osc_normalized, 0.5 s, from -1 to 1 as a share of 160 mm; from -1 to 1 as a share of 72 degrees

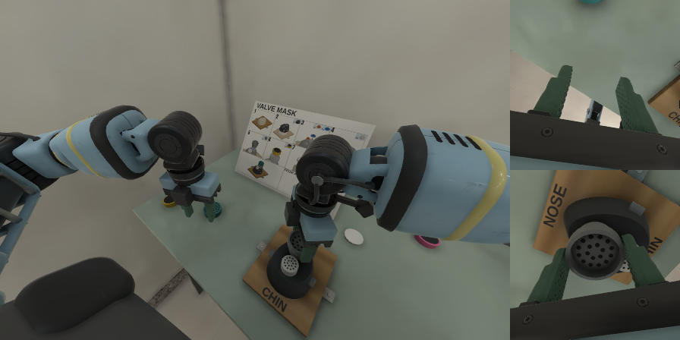R 446 42 97, -1 0 -100, -87 -49 1, 58. L 395 284 112, 0 1 -100, 23 -97 -1, 50. Base. Camera 215 39 449, 71 37 -60, 46 -89 0

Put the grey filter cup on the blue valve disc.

[0.001, 0.000, -0.004, -0.003, -0.007, -0.829, 0.11, 0.000, 0.000, 0.000, 0.000, 0.000, 0.000, 0.10, 0.000, 0.000, 0.000]
